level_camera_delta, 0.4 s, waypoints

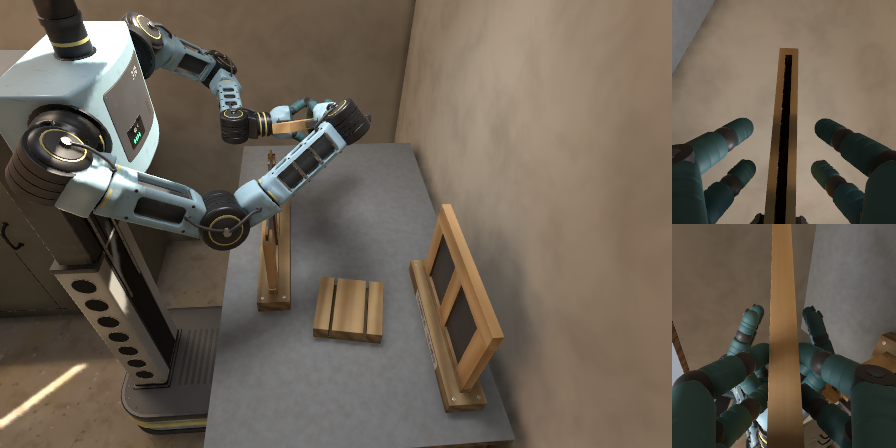R -30 536 873, -29 51 81, 12 86 -49, 13, tips 19 -14 130, 19 15 130, -19 15 130, -19 -14 130. L -23 570 936, 95 9 31, -9 -85 52, 44, tips 18 30 131, 19 -30 131, -19 -31 131, -19 30 131. Base. Camera 880, 2 71 70, 100 -3 0

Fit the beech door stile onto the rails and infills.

R492501486501493485487t500526486i500462474m500460472r500539473 L473517529506509506501t500500500i500500500m500500500r500501500 B500500500
